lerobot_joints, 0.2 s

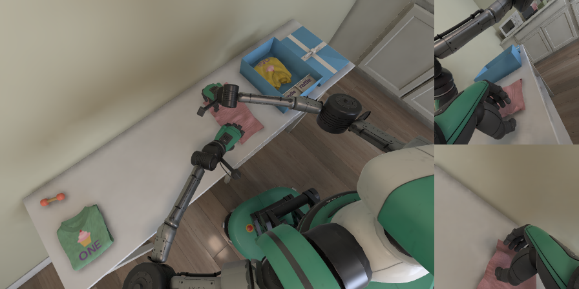R joints 85 -6 -80 53 38 -68 55, 646 122 34, 3 -5 -100, 99 15 2, 48, tips 15 16 125, 21 80 126, 4 77 126, -12 78 122, -27 80 109. L joints 58 71 -66 122 93 -29 -27, 454 106 41, 15 -31 -94, -44 83 -35, 31, tips 15 -24 124, 21 -70 125, 4 -70 125, -12 -70 122, -28 -73 109. Torso joints 196. Base. Camera 236 293 759, 30 -15 -94, -42 -91 1
{"right_j1.pos": 84.9, "right_j2.pos": -6.1, "right_j3.pos": -79.6, "right_j4.pos": 53.1, "right_j5.pos": 38.1, "right_j6.pos": -68.2, "right_j7.pos": 54.6, "right_grip.pos": 50, "right_thumb_x.pos": 15.1, "right_thumb_y.pos": 15.6, "right_thumb_z.pos": 124.5, "right_index_x.pos": 21.0, "right_index_y.pos": 79.5, "right_index_z.pos": 125.8, "right_middle_x.pos": 3.9, "right_middle_y.pos": 77.5, "right_middle_z.pos": 125.5, "right_ring_x.pos": -12.4, "right_ring_y.pos": 78.3, "right_ring_z.pos": 121.7, "right_little_x.pos": -27.2, "right_little_y.pos": 80.0, "right_little_z.pos": 108.9, "left_j1.pos": 57.8, "left_j2.pos": 71.0, "left_j3.pos": -65.6, "left_j4.pos": 122.3, "left_j5.pos": 93.0, "left_j6.pos": -28.5, "left_j7.pos": -26.6, "left_grip.pos": 33, "left_thumb_x.pos": 14.7, "left_thumb_y.pos": -23.8, "left_thumb_z.pos": 123.8, "left_index_x.pos": 21.0, "left_index_y.pos": -69.9, "left_index_z.pos": 125.1, "left_middle_x.pos": 3.6, "left_middle_y.pos": -70.2, "left_middle_z.pos": 125.3, "left_ring_x.pos": -12.5, "left_ring_y.pos": -70.5, "left_ring_z.pos": 121.6, "left_little_x.pos": -27.7, "left_little_y.pos": -73.0, "left_little_z.pos": 109.0, "t1.pos": 196.2, "forward.pos": 0.0, "left.pos": 0.0, "turn_left.pos": 0.0}

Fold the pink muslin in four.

{"right_j1.pos": 85.4, "right_j2.pos": -7.4, "right_j3.pos": -82.8, "right_j4.pos": 50.7, "right_j5.pos": 39.0, "right_j6.pos": -65.8, "right_j7.pos": 56.1, "right_grip.pos": 43, "right_thumb_x.pos": 15.1, "right_thumb_y.pos": 21.6, "right_thumb_z.pos": 123.5, "right_index_x.pos": 21.0, "right_index_y.pos": 76.5, "right_index_z.pos": 124.8, "right_middle_x.pos": 3.9, "right_middle_y.pos": 74.5, "right_middle_z.pos": 124.5, "right_ring_x.pos": -12.5, "right_ring_y.pos": 77.7, "right_ring_z.pos": 121.6, "right_little_x.pos": -27.2, "right_little_y.pos": 78.9, "right_little_z.pos": 108.9, "left_j1.pos": 58.9, "left_j2.pos": 66.7, "left_j3.pos": -66.9, "left_j4.pos": 117.5, "left_j5.pos": 99.7, "left_j6.pos": -32.0, "left_j7.pos": -37.1, "left_grip.pos": 33, "left_thumb_x.pos": 14.8, "left_thumb_y.pos": -23.4, "left_thumb_z.pos": 123.9, "left_index_x.pos": 21.0, "left_index_y.pos": -69.8, "left_index_z.pos": 125.1, "left_middle_x.pos": 3.6, "left_middle_y.pos": -70.3, "left_middle_z.pos": 125.2, "left_ring_x.pos": -12.5, "left_ring_y.pos": -70.5, "left_ring_z.pos": 121.5, "left_little_x.pos": -27.7, "left_little_y.pos": -72.0, "left_little_z.pos": 109.0, "t1.pos": 197.2, "forward.pos": 0.0, "left.pos": 0.0, "turn_left.pos": 0.0}
